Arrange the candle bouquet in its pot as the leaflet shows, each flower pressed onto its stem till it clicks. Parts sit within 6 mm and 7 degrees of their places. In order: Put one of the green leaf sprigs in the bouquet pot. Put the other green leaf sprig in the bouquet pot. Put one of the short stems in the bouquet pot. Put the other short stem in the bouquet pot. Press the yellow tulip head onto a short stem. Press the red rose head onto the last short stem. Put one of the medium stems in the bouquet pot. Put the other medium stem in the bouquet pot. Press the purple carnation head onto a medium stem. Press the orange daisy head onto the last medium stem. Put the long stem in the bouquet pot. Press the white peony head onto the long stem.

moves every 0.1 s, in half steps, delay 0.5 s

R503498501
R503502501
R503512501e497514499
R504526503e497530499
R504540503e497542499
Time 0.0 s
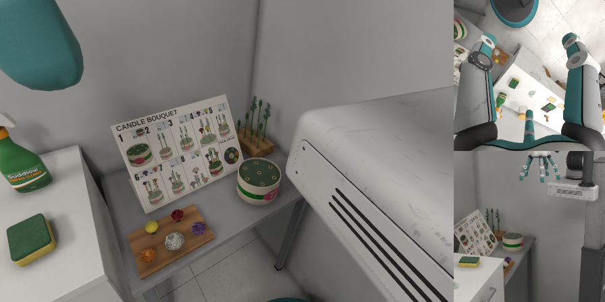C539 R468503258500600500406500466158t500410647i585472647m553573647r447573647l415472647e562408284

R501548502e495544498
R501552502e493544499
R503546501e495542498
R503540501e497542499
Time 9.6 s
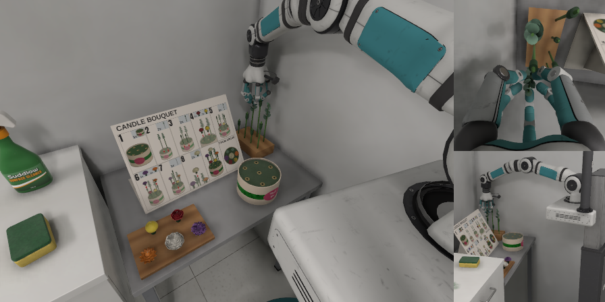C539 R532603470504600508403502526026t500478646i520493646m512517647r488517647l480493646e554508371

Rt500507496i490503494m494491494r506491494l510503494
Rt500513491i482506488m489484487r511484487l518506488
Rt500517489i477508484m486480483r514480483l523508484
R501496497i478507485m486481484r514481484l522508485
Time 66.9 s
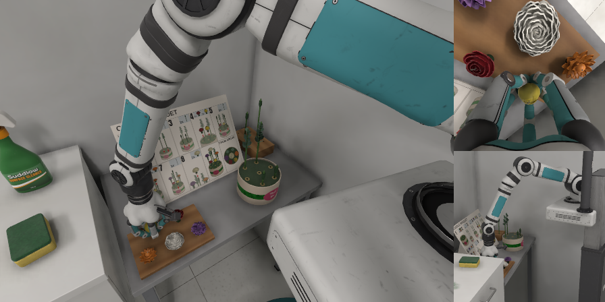C539 R449649343500600500403500477010t500488646i511497646m507510647r491512647l487496647e500500321

R563432526
R581440534t500509495m490487491r509488491l517505490
R590448539t500511494i486505491m489486489r510486490l518506488
R594454541t500512493i484505490m488484488r511485489l520507487
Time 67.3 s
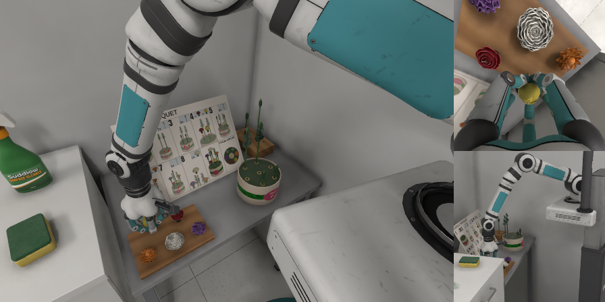C539 R449640343500600500403500477010t500488646i511497646m507510647r492512647l487496647e502495321

R596458540t500513493i483505489m488484487r512484488l521507487
R598460541t500510494i486504491m489486489r510487490l518505489
R598462541t500511494i484505490m488485488r511485489l520506488
R598464541t500512493i483505489m487484487r511484488l521506487
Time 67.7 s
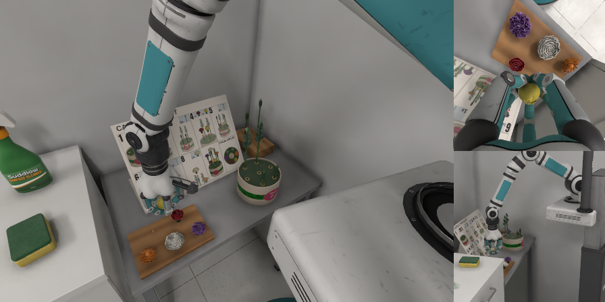C539 R463627349500600500403500477010t500488646i511497646m507510647r492511647l487496647e511480322

R598466541
R599468543
R599468543
R601470542
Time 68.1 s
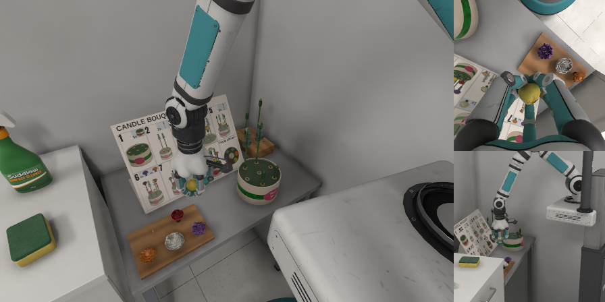C539 R483618358500600500403500477009t500488646i511497646m507510647r492512647l487496647e524469326

R601472542i484505490r512485488
R601474542
R598476541
R596482540
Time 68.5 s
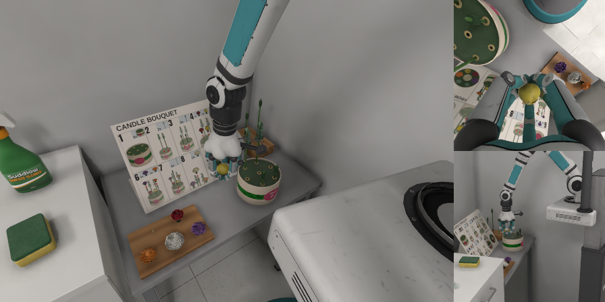C539 R504611368500600500403499477009t500488646i511497646m507510647r492511647l487496647e537462329

R587490538
R573498532
R552506522
R532514513
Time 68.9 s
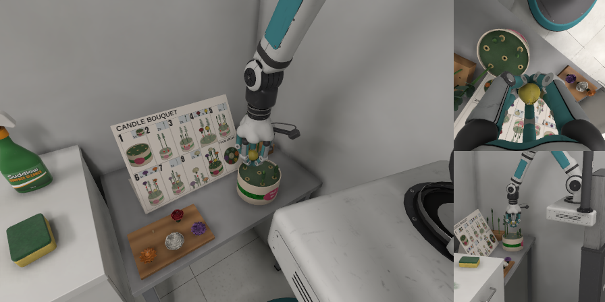C539 R525606377499600500403499477009t500488646i511497646m507510647r492512647l487496647e550457330

R516512505t500509495i490503494m490489491r508489492l516505490
R507506501
R504500498
Rm489488490
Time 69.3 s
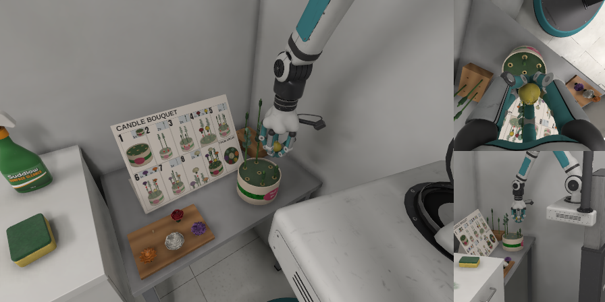C539 R541604384500600500403500477009t500488646i511497646m507510647r492512646l487496647e560455333

hold
R502500499
R502506499
R502508499
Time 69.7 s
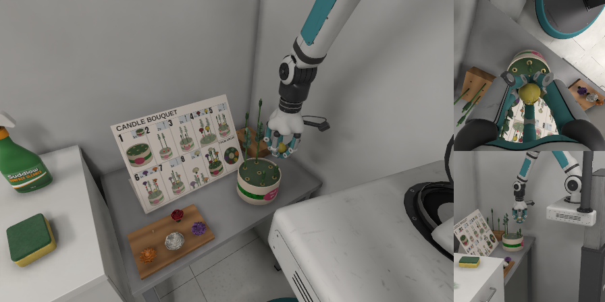C539 R544607386500600500403500477010t500488646i511497646m507510647r492512647l487497647e561457335

R501510497
R501508497
R503508496
R503510496
R503510496
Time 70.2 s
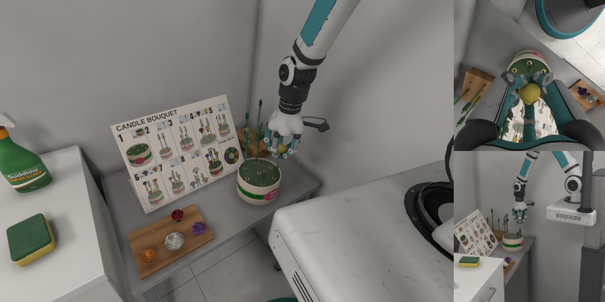C539 R544608386500600500403500477010t500488646i511497646m507510647r492512647l487497647e561457336

R503510496
R503508496
R503510496
R502510499
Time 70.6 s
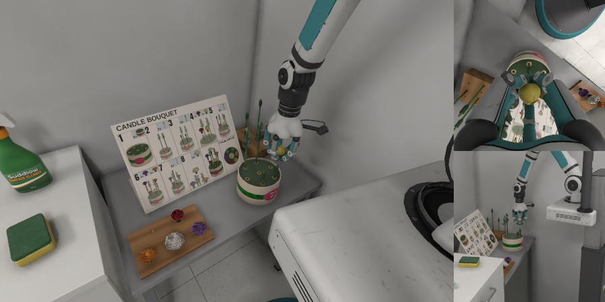C539 R544610385500600500403500477010t500488646i511497646m507510647r492512647l487497647e560458337

R502510499
R502508499t501509495i490503495l517505490
R502508499
R502510499
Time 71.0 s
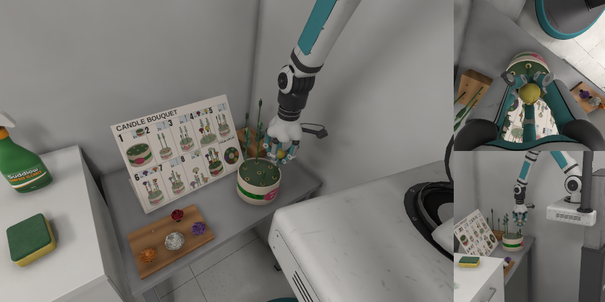C539 R544612385500600500403500477010t500488646i511497646m507510647r492512647l487497647e560460339

R502510499
R502510499
R502508499
R502508499t501510495i489504494m488487490r509489492l518505489
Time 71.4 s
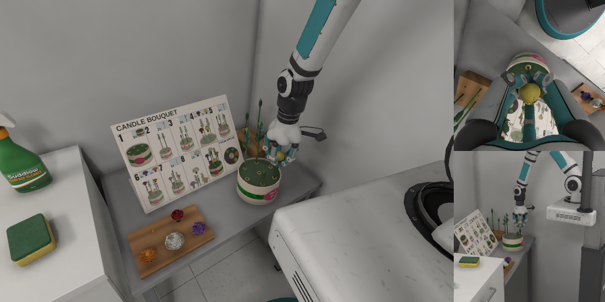C539 R544615385500600500403500477010t500488646i511497647m507510647r492512647l487497647e559461341

R502508499t501511493i488504492m487485488r510487491l520506487
R502508499t501512493i486505492m486484487r511486490l521507486
R503510496t501513492i485505491r511485489l522507485
R503512496t501512493
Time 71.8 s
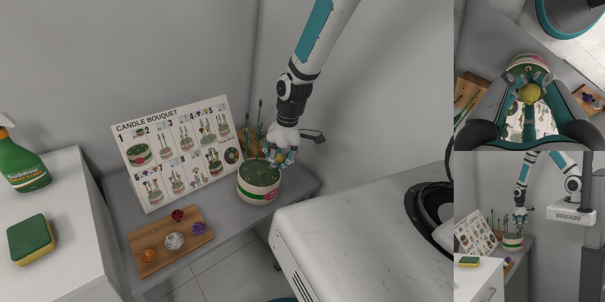C539 R544617385500600500403500477010t500488646i511497647m507510647r492512646l487497647e558462342

R503514496t501512493l522506485
R503514496t501512492i486505491
R504512498t501512492
R503514496t501512493i486504492
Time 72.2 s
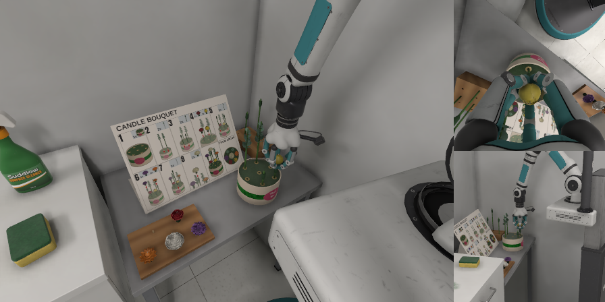C539 R544618385500600500403500477009t500489646i511497646m507510647r492512646l487497647e558463343

R502498499500500500500t500511494i482505489m488483488r510485489l519505489
R501498497
hold
hold
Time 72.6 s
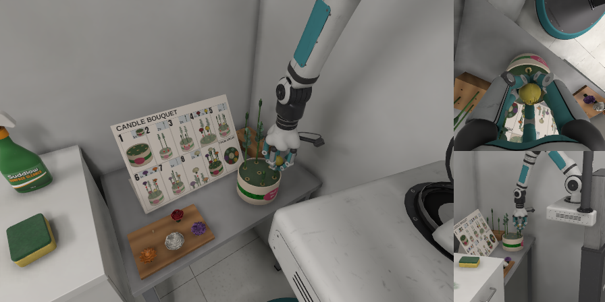C539 R544619385500600500403500477009t500489645i511497646m507510647r492511646l488497646e558464344

R504500498
hold
Rt500510495i487504492m491488491r508489492l515504491
R503500496t500503498i495501497m497496497r503496497l505501497
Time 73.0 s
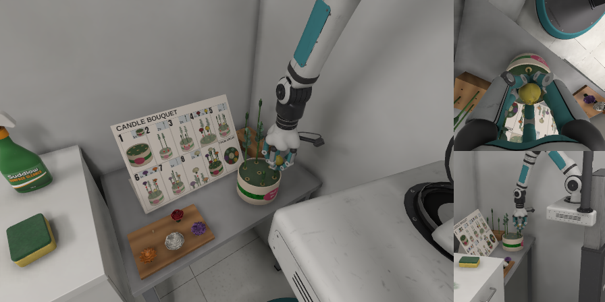C539 R544619385500600500403500477009t500488646i511497646m507509647r492511646l487497647e558464344

Rt500499500i501500500m501500500r500501500l499500500
hold
Rt500499500i501500500m501500500r499500500
Rm500501500r499500500l499500500
Rt500497499i503499499m501502499r498502499l498499499
Rt500492499i508497499m505507499r496506499l494497499
Rt500490500i510496500m506509499r494509500l490495499
Rt500489501i511496501m507510500r493510501l489495500
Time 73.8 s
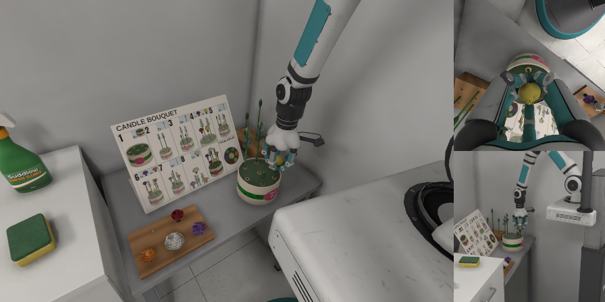C539 R544619385500600500403500477012t500487646i513496647m508511647r491512647l485497647e558464344

Rt500491501i510497501m506509501r494508501l491497501
Rr497504501
Rm502503500
hold
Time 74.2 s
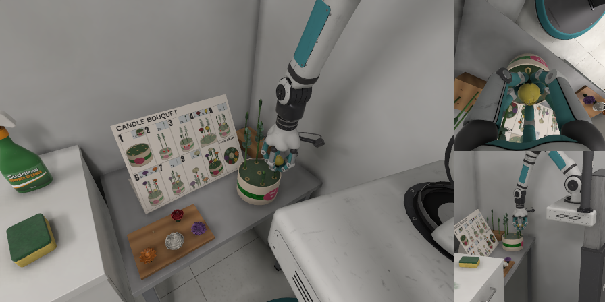C539 R544619385500600500403500477021t500481645i517495646m511514646r488515646l482495646e558464344

R502496499
R502488499
R502474499
R504454498
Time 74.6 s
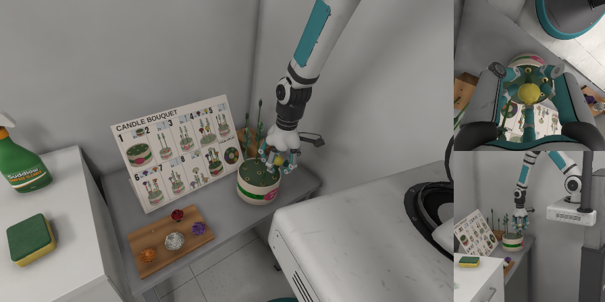C539 R544619385500600500403500477043t500471647i528491647m517524647r482524647l472491647e558464344

R498440496
R475440479
R448448462
R423468448
R410488443498500501500
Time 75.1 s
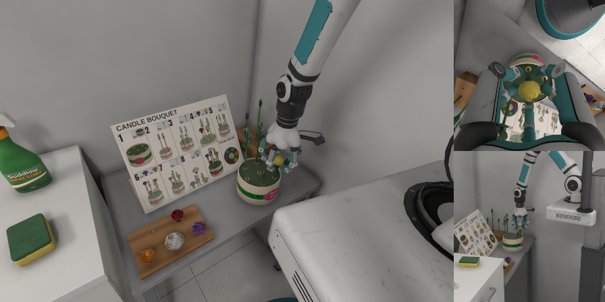C539 R544617385500600500403500477044t500470647i528491647m518524646r482524647l472491647e558462342

R403500444
R402506447
R401512452
R398516456
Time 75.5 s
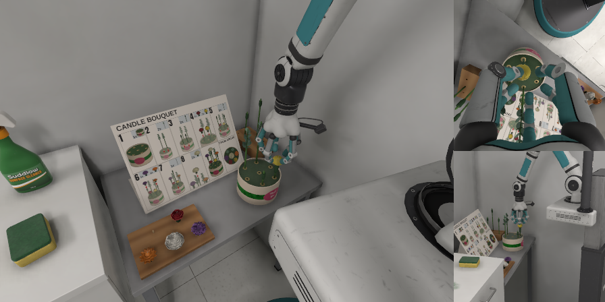C539 R539605381500600501403500477044t500470647i528491647m518524646r482524647l472491647e559455332

R399518458
R397520463
R397524468
R397528470
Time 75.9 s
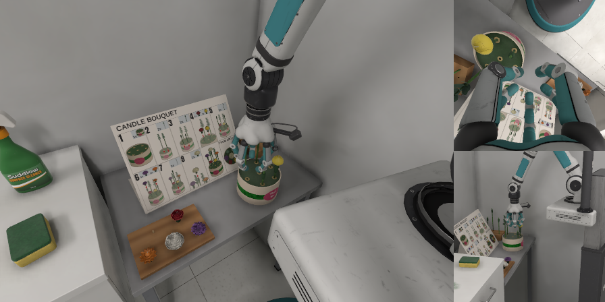C539 R518604369501600500403501477044t500470647i528491647m518524646r482524647l472491647e549455326

R401532475
R408536480
R423538486
R442536492
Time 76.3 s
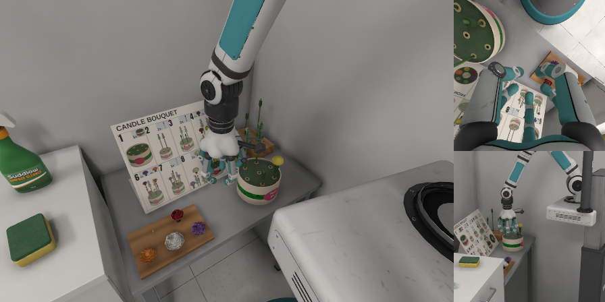C539 R496608361501600500403501477044t500470647i528491647m518524646r482524647l472491647e537459324

R466530495
R485522497
R495512498
hold
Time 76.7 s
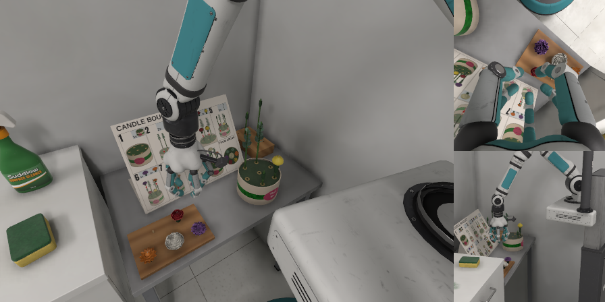C539 R475615356501600500403501477044t500470647i528491647m518524646r482524647l472491647e523468323

hold
hold
R504506498t500498500i502499500m501502500r499502500l498499500
R504518498
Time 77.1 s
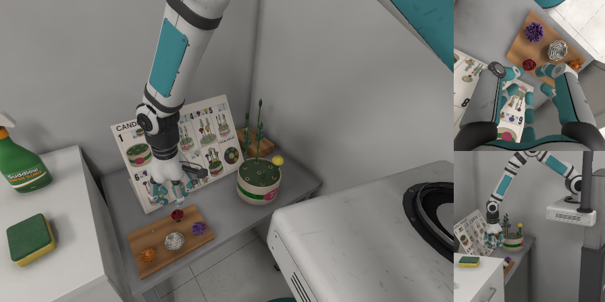C539 R466622354500600500403500477044t500470647i528491647m518524646r482524647l472491647e516476324

R504532498t500498500
R503542501
R504554500
R504562500
R504560498
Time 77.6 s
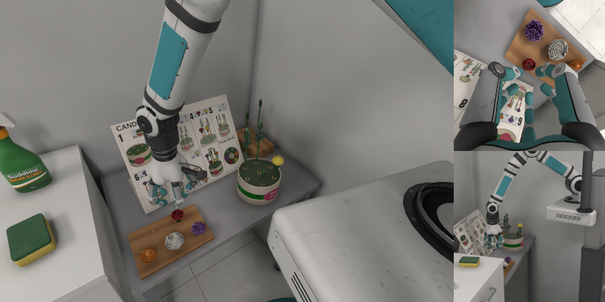C539 R466623354500600500403500477044t500470647i529491647m518524646r482525647l471491647e516476324

R502552499
R502542499
R502532499
R504524498
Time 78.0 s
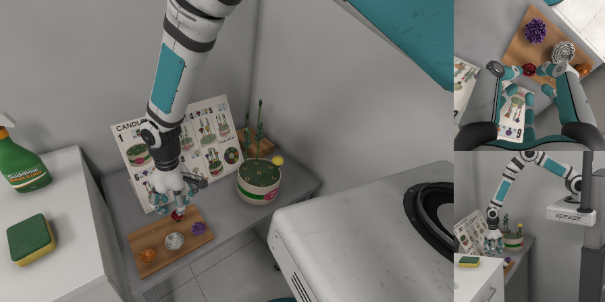C539 R466632354500600500403500477048t500468647i530490647m519526646r481526647l470490647e512483327

R502518499
R500510500
hold
R504498498
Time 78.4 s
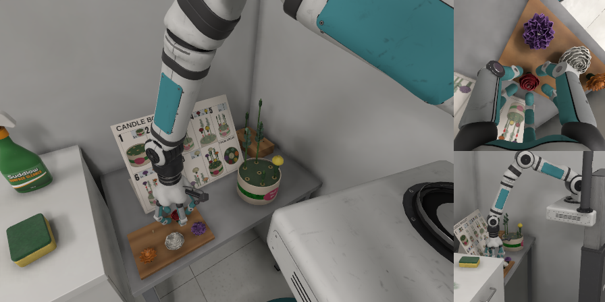C539 R466644354500600500403500477048t500468647i530490647m519526646r481526647l470490647e508492329

hold
hold
hold
Rt500503500i496501500m498497500r503496500l504501500
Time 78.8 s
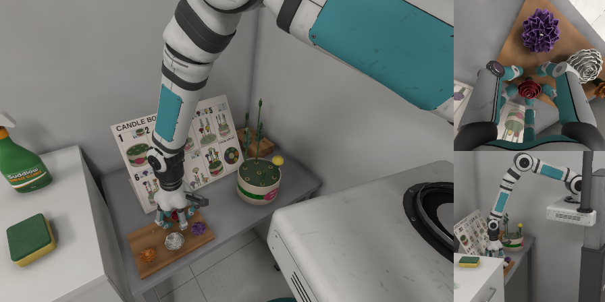C539 R466649355500600500403500477048t500468647i530490647m519526646r481526647l470490647e506495330

Rt500505500i495502500m498496500r504495500l506502500
Rt500505500i495502500m497496500r504495500
Rt500505500i495502500m497496500r504495499l506502499
Rt500505500i495502500m497496500r504495499l506502499
Rt500505500i495502500m497496500r503495500l505502500
Rt500505500i494502500m497496500r503496500l505501500
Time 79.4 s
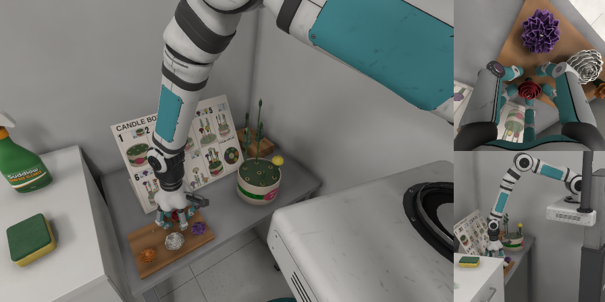C539 R466649354500600500403500477045t500470647i529491647m518525647r482525647l471491647e506495330

Rt500505500i494501500m497496500r503496500l505501500
Rt500505500i494502500m497496500r503495500l505502500
Rt500505500i494502500m497496500r503495500l505502500
Rt500505500i494502500m497496500r503495500l505502500
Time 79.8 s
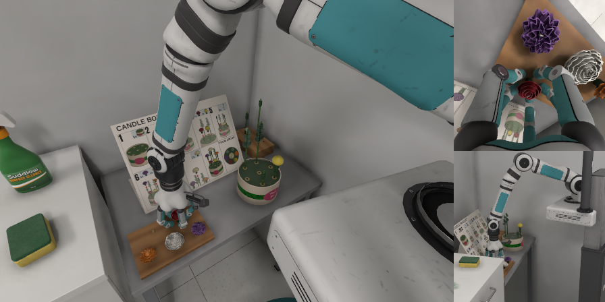C539 R466649354500600500403500477032t500476647i523493647m515520647r487519647l478493646e506495330

Rt500505500i493502499m497495500r504495499l506502500
Rt500501500i493502499m497495500r501499499l506502500
Rt500502499i496501498m498498499r503497498l503501499
Rt500506496i490503494m495493494r507491494l509503494
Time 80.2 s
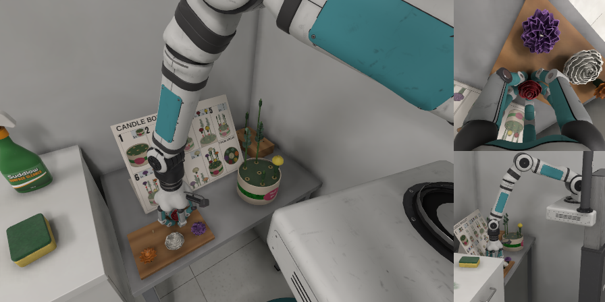C539 R466649354500600500403500477020t500482647i517495647m511516647r490514647l484495647e506495330

Rt500512494i484505489m491488490r511485490l516505489
Rt500513493i480506487m489485489r513482487l519506487
hold
R502492499m490486490
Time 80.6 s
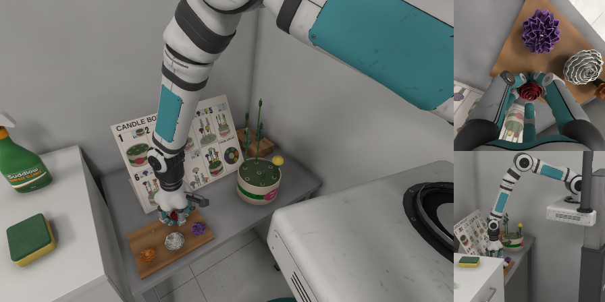C539 R466649354500600500403500477015t500485647i513496649m509513648r491512648l487496648e506495330

R502482499r512484488l518505488
R504468498
R502452499
R511438503500502500500
